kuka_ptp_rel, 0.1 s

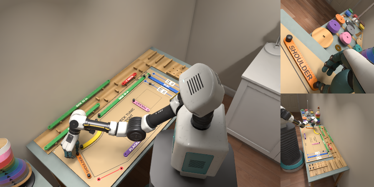R joints 40 -7 61 29 -84 -64, 584 -59 47, 1 3 -100, 35 94 3, 24, tips 15 25 125, 24 64 125, 6 64 126, -10 40 66, -21 38 59. Torso joints 405. Base. Camera 131 506 1248, 10 -66 -75, -99 -15 0

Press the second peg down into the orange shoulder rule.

PTP_REL {A1 0.08, A2 -0.12, A3 1.39, A4 -0.15, A5 -1.26, A6 0.76}
GRIP(23.1)
SET_thumb({thumb_x 0.0, thumb_y 3.2, thumb_z 0.4})
